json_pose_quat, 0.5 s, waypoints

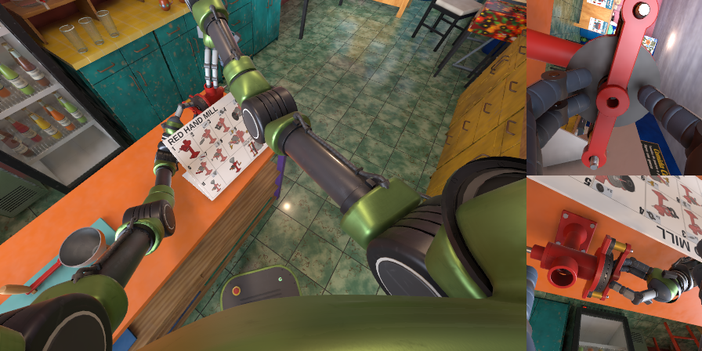R 785 -14 348, -9 8 -99, -93 34 11, 126, tips 0 -75 146, 12 74 147, -12 74 147. L 819 115 170, 74 -67 -2, 14 12 98, 38, tips 0 28 146, 12 -26 146, -12 -27 147. Base. Camera 102 -14 782, 49 -12 -87, -23 -97 0
{"right": {"position": [0.785, -0.014, 0.348], "rotation": [0.013, 0.570, -0.819, -0.060], "gripper": 0.126, "thumb": [0.000, -0.075, 0.146], "index": [0.012, 0.074, 0.147], "middle": [-0.012, 0.074, 0.147]}, "left": {"position": [0.819, 0.115, 0.170], "rotation": [0.661, 0.624, 0.350, 0.224], "gripper": 0.038, "thumb": [0.000, 0.028, 0.146], "index": [0.012, -0.026, 0.146], "middle": [-0.012, -0.027, 0.147]}, "base": [0.000, 0.000, 0.000]}

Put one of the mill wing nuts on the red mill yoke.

{"right": {"position": [0.771, 0.001, 0.348], "rotation": [0.009, 0.567, -0.821, -0.063]}, "left": {"position": [0.808, 0.132, 0.170]}}
